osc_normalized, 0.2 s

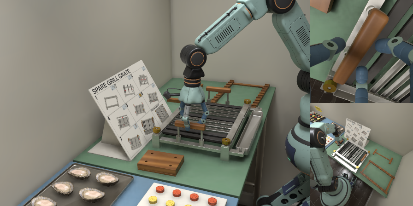R 444 190 118, 3 2 -100, -29 -96 -3, 44, tips 0 -32 146, 25 14 146, -25 15 146. Base. Camera 380 1325 664, 16 -91 -38, -99 -15 -4

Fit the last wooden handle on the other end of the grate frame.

[0.000, 0.000, 0.000, 0.000, 0.000, 0.000, 0.36, 0.000, 0.000, 0.000, 0.000, 0.000, 0.000, 0.000, 0.000, 0.000, 0.000, 0.000, 0.000]
